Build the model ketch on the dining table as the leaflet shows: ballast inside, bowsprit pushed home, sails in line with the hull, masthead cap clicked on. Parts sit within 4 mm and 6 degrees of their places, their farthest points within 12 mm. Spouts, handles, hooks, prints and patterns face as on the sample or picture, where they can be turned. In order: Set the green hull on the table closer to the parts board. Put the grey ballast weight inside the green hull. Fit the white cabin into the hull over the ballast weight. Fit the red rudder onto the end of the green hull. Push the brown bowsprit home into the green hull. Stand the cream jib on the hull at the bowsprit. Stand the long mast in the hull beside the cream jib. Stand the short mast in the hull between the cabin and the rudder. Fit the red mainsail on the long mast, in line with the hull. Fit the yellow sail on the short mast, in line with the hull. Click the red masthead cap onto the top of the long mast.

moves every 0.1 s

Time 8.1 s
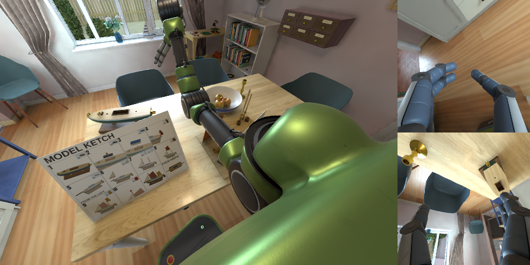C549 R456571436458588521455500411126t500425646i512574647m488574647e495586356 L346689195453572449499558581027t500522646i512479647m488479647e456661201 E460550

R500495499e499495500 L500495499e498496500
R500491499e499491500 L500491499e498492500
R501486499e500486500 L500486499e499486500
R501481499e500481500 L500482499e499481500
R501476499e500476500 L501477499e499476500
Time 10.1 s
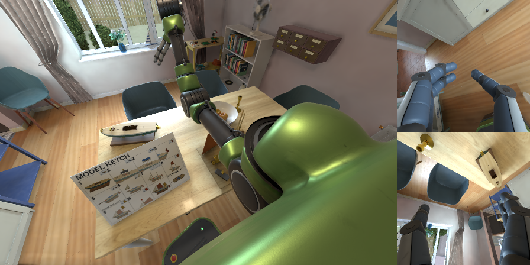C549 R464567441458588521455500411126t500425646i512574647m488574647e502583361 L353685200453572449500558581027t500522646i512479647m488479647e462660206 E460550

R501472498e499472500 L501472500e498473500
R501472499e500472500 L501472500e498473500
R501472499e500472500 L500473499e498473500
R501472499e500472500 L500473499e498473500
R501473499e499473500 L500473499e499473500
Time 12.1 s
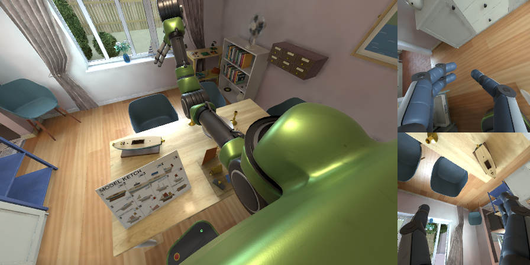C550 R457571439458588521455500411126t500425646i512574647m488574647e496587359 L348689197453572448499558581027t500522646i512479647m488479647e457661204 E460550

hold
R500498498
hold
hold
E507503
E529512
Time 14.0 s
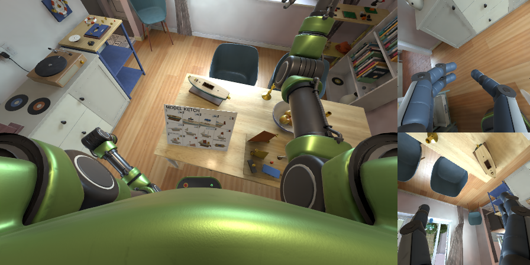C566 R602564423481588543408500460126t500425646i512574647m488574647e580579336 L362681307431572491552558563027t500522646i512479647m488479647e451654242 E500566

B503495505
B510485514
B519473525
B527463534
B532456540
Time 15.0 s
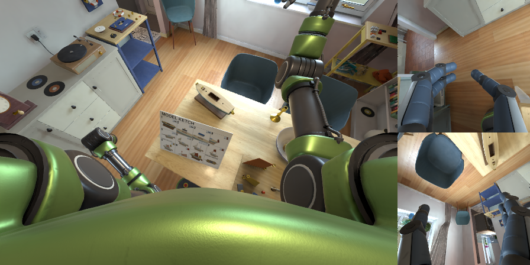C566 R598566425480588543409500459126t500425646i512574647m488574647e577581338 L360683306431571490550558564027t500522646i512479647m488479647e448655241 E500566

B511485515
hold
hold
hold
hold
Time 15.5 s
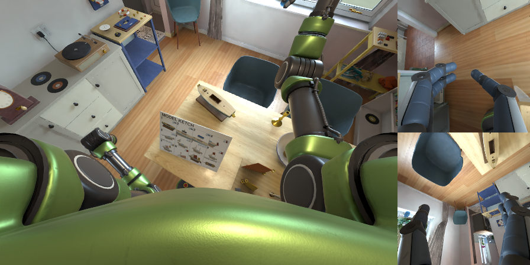C567 R600564422481588543408500460126t500425646i512574647m488574647e580580336 L361682306431572491551558563027t500522646i512479647m488479647e450654241 E500566

hold
hold
hold
hold
hold
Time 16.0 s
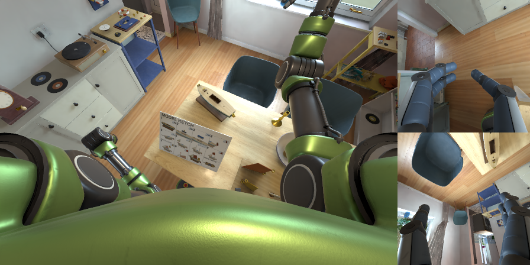C566 R599564422481588543408500460126t500425646i512574647m488574647e577579335 L360681306431571491551558563027t500522646i512479647m488479647e448653240 E500566

hold
hold
hold
hold
R498507502
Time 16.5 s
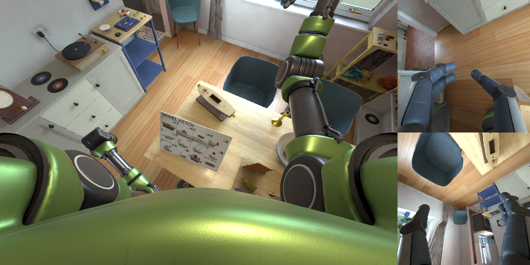C567 R601564423481588543408500460126t500425646i512574647m488574647e580580337 L362682307431572491551558563027t500522646i512479647m488479647e451654242 E500566

R495515504500499500500
R489528507500498500500
R484540509500497500500
R478552509499496500500
R475561507499496500500
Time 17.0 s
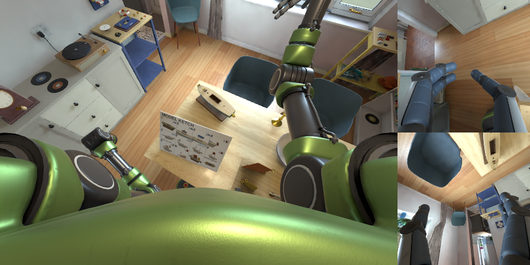C566 R595576425480588542409500458126t500425646i512574647m488574647e575587334 L360681306431572491552558563027t500522646i512479647m488479647e448653241 E500566

R472565503499495500500
R471566500499495500500
R470566497500495500500
R471566495500495500500
R470566493500495500500
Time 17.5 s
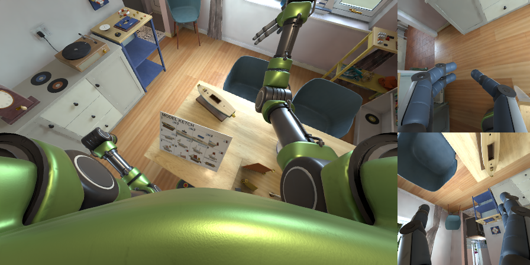C567 R585604427477589540413499451126t500425646i512574647m488574647e570606328 L362682307431572491551558563027t500522646i512479647m488479647e450654242 E500566

R470566492500495500500
R470566491500495500500
R470566490500495500500
R470566489500495500500
R469566488500495500500
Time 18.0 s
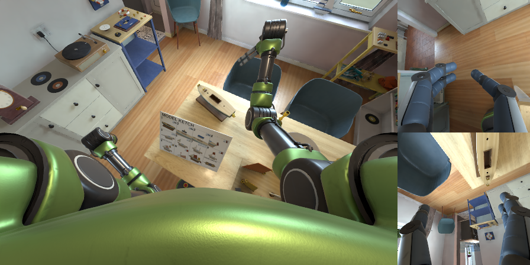C567 R573631424475589538416499445126t500425646i512574647m488574647e563623318 L362682307431572491551558563027t500522646i512479647m488479647e451654242 E500566

R469565487501495501500
R469565487501494501500
R470565486501494501500
R470565486501495500500
R469565486501495500500
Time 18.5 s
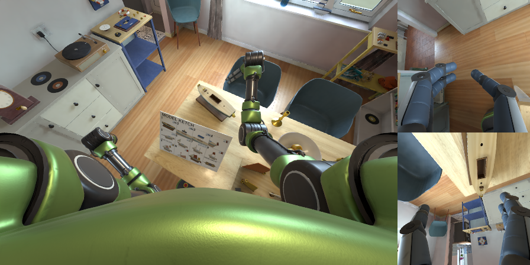C567 R560658419471588536421499439126t500425646i512574647m488574647e558635306 L362682307431572491551558563027t500522646i512479647m488479647e451654242 E500566

R469565486500495500500
R469565487500495500500
R470565487501495500500
R471563488501495500500
R473560490501495500500
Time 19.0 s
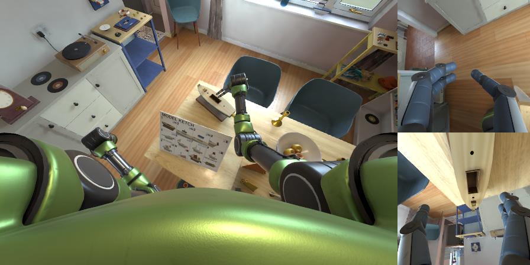C567 R547685415469588535425500434126t500425646i512574647m488574647e554641297 L362682307431572491551558563027t500522646i512479647m488479647e451654242 E500566

R476552494
R480544497500497500500
R485532500
R491522501
R495512501
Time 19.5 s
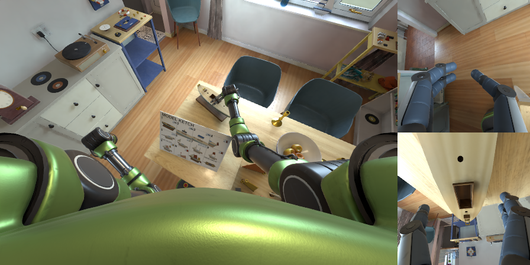C567 R539703414467588533428500431126t500425646i512574647m488574647e552640297 L362682307431572491551558563027t500522646i512479647m488479647e451654242 E500566

hold
hold
hold
hold
R499503500
R497508501
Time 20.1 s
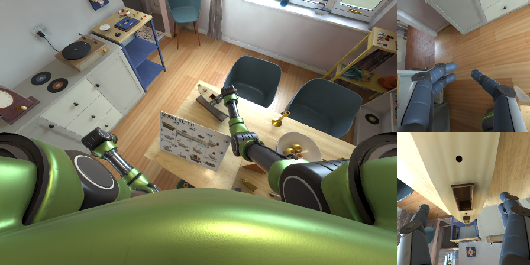C566 R539704414467588534428500431126t500425646i512574647m488574647e551640298 L362682307431572491551558563027t500522646i512479647m488479647e451654242 E500566

R495513503
R494517504
R494517505
R494517506
R495515505
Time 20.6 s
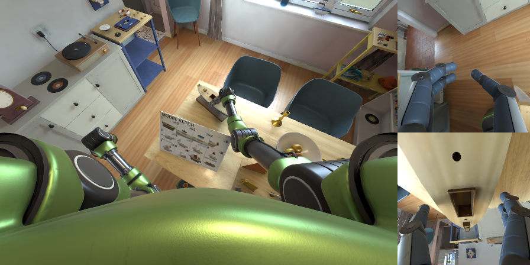C567 R536711416467588533428500431126t500425646i512574647m488574647e550637303 L362682307431572491551558563027t500522646i512479647m488479647e451654242 E500566

R495512504
R497509502
R498506501
hold
hold
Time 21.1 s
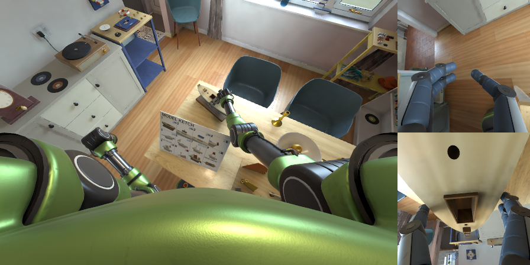C567 R535715418467588534428500431126t500425646i512574647m488574647e549633307 L362682307431572491551558563027t500522646i512479647m488479647e451654242 E500566

hold
Rt500504500i500496500m500496500
Rt500505500i500495500m500495500
hold
Rt500504500i500496500m500496500
Rt500504500i500496500m500496500
Rt500504500i500496500m500496500
Rt500504500i500496500m500496500
Rt500504500i500496500m500496500
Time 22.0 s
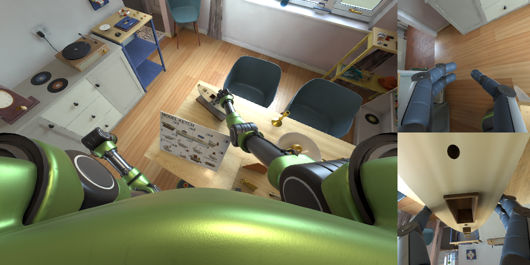C567 R535715418467588534428500431112t500435646i512563647m488563647e549633307 L362682307431572491551558563027t500522646i512479647m488479647e451654242 E500566

Rt500502500i500496500m500496500
Rt500499500i500496500m500496500
R500499499i500496500m500501500
Ri500501500
Rt500516502i500492501m500490501
Rt500531502i500479502m500477502
Rt500543499i500469500m500468501
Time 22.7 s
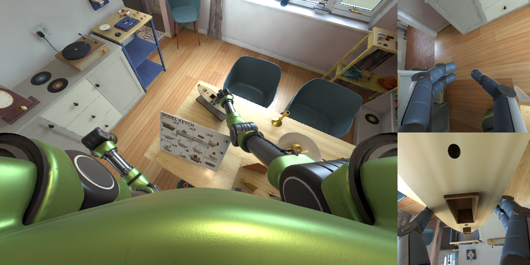C567 R535715418467588534428500431104t500439646i512559647m488561647e549633307 L362682307431572491551558563027t500522646i512479647m488479647e451654242 E500566

Rt500540499i500469500m500468501
Rt500539498i500467499m500466500
hold
hold
R499494497
R499490498
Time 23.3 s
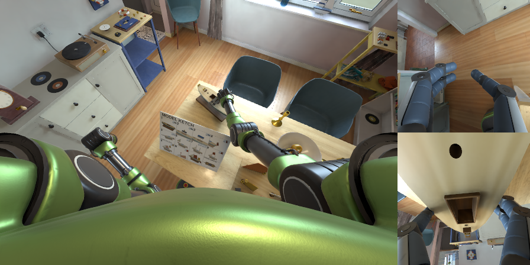C567 R535715418467589533428499431103t500440646i512559647m488561647e549633307 L362682307431572491551558563027t500522646i512479647m488479647e451654242 E500566

R499483498
R500476500
R500471501502500500500t500539498i500469500m500467500
R501470500
R501470498
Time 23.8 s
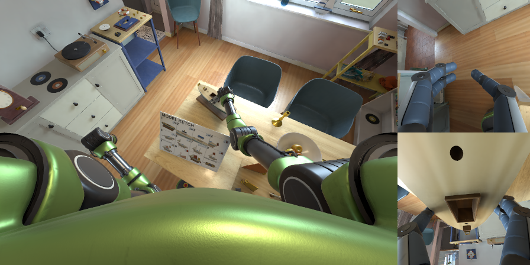C567 R535709417468589533428500431103t500440646i512560647m488561647e549636303 L362682306431572490551558563027t500522646i512479647m488479647e451654241 E500566

R501474498
R501481498
hold
hold
hold
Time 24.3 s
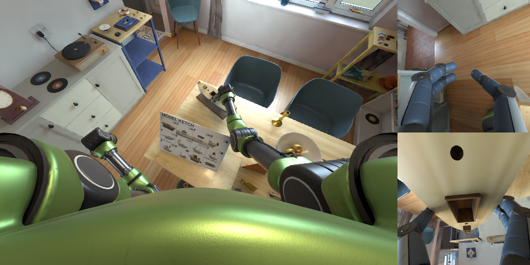C567 R535705417468589533428500431103t500440646i512560647m488562647e549637301 L362682306431572490551558563027t500522646i512479647m488479647e451654241 E500566

hold
hold
R506494495
R511496491500500501500
R519497486499501501500
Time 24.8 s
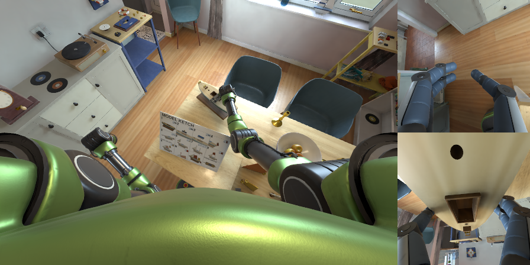C567 R537706416467588533428500431103t500441646i512560647m488562647e550638300 L362682306431572491551558563027t500522646i512479647m488479647e451654241 E500566

R526497482498501501500
R533495476497501501500
R538491472497500502500
R540489467498499503500
R540488463499499503500
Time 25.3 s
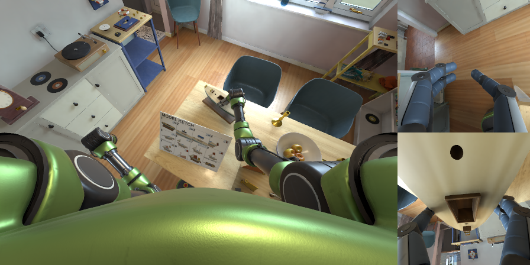C567 R550706406466589530428495431103t500440646i512560647m488562647e555643292 L362682306431572491551558563027t500522646i512479647m488479647e451654241 E500566

R537488459500498503500
R534489456501498502500
R530491453502498501500
R527492451503498501500
R525493450503498501500
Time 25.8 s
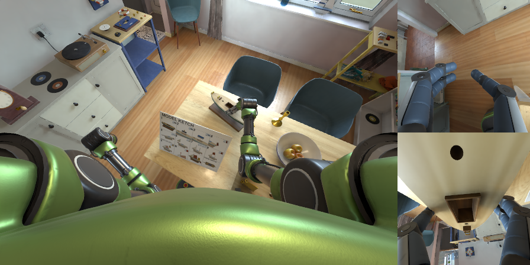C567 R563705388463588530430495429103t500440646i512560647m488562647e559650275 L362682307431571491551558563027t500522646i512479647m488479647e450654241 E500566

R523494449503498501500
R521495448504498500500
R519496448
R518496448503499499500
R516497450
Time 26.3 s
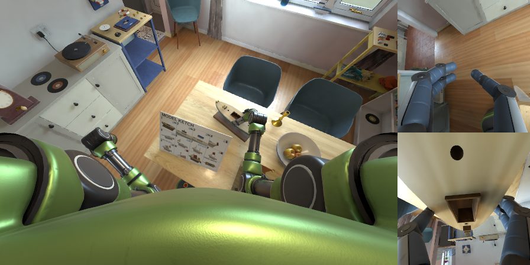C566 R569705367463587533431498428103t500441646i512560647m488562647e555653254 L360681306431571491552558563027t500522646i512479647m488479647e448653241 E500566

R513500453502500499500
R510502458
R508501465
R506500471500500500500
R504497477
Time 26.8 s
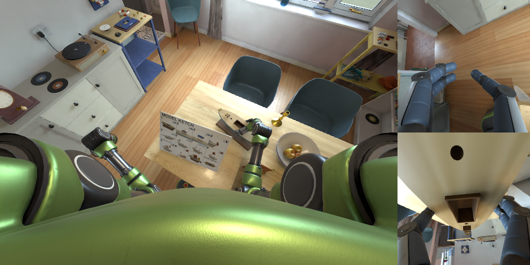C566 R573707352464587534431499428103t500441646i512560647m488562647e551653240 L360681306431571491552558563027t500522646i512479647m488479647e448653241 E500566

R502496482
R502494489
hold
hold
R500493498
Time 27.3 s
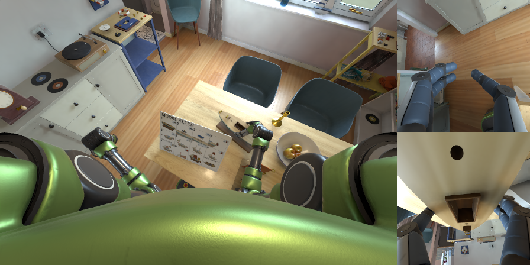C566 R574708349464587533431499428103t500441646i512560647m488562647e549653237 L360681306431571491552558563027t500522646i512479647m488479647e448653241 E500566

hold
hold
hold
hold
hold
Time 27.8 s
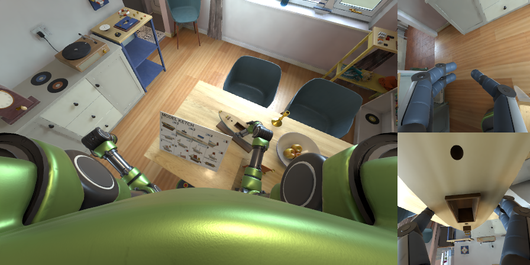C566 R574707349464587533431499428103t500441646i512560647m488562647e549653237 L360681306431571491552558563027t500522646i512479647m488479647e448653241 E500566

R500494498
hold
hold
R500495497501500501500
R500497497
R500499498
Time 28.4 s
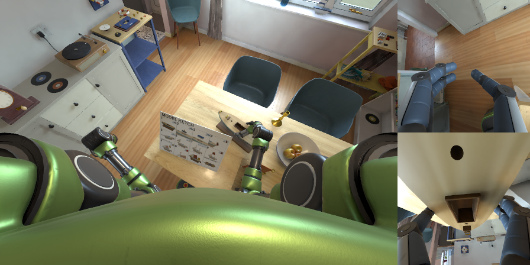C566 R574708349463587534431499428103t500441646i512560647m488562647e549653237 L360681306431571491552558563027t500522646i512479647m488479647e448653241 E500566

R500500498
R500501498
R500501498
R500501498
R501500498
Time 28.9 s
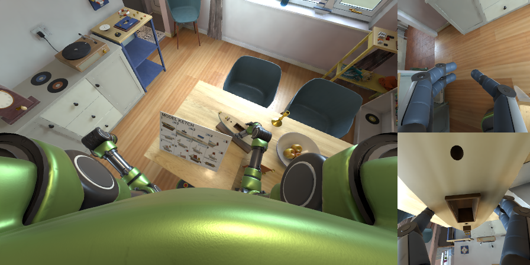C566 R573711349463587534431499428103t500441646i512560647m488562647e549653237 L360681306431571491552558563027t500522646i512479647m488479647e448653241 E500566

R501500498
R501500498
R500501498
R500501498
R500501498
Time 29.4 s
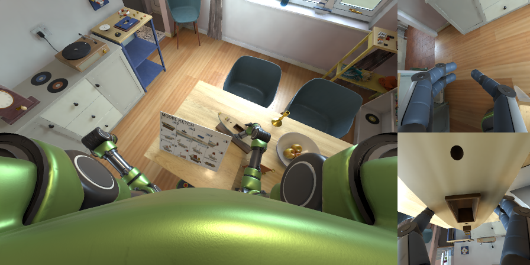C566 R574714349463587534431499428103t500441646i512560647m488562647e549653238 L360681306431571491552558563027t500522646i512479647m488479647e448653241 E500566

R500501498
R500500498
hold
hold
hold
R501494498
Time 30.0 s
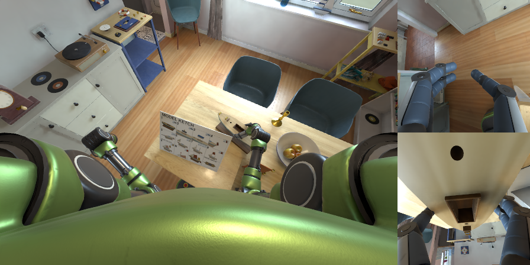C566 R574714350463587534431499428103t500441645i512560647m488562647e550653238 L360681307431572491552558563027t500522646i512479647m488479647e448653241 E500566

hold
hold
hold
R501494498
hold
hold
hold
R500494498
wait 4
R500499499500500500500t500522501i500482501m500481501
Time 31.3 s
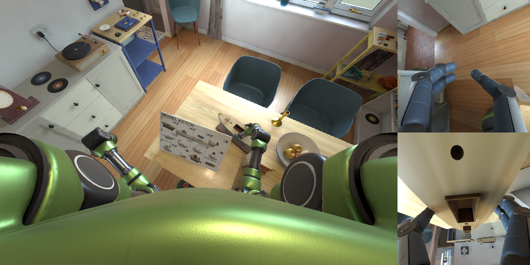C566 R574714349463587534431499428103t500441645i512560647m488562647e549653238 L360681306431571491552558563027t500522646i512479647m488479647e448653241 E500566

Rt500502500i500498500m500498500
Rt500498500i500501500m500501500
Rt500497500i500502500m500502500
Rt500497501i500503501m500503501
Rt500492501i500506501m500506501
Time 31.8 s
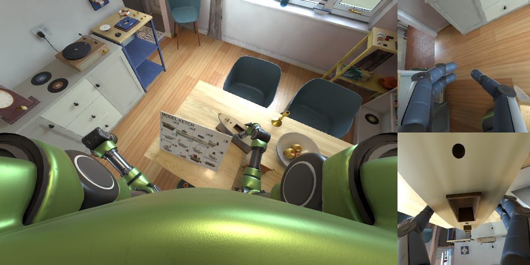C566 R574714350464587534431499428112t500437646i512565647m488567647e550653239 L360681307431572491552558563027t500522646i512479647m488479647e448653242 E500566

Rt500490500i500509500m500509500
Ri500505500m500505500
Rm500500499
Rt500499500m500497500
Rm500498500
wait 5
R501500499
hold
hold
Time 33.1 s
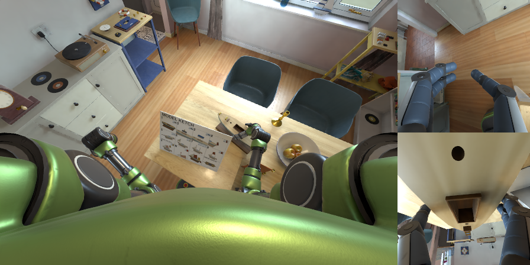C566 R574715349463587534431499428126t500428646i512571647m488571647e550653239 L360681307431572491552558563027t500522646i512479647m488479647e448653242 E500566

hold
R502496497
R504491495
R507484492
R509478491t500504500i500496500m500496500
R510473490500501501500t500512500i500489500m500488500
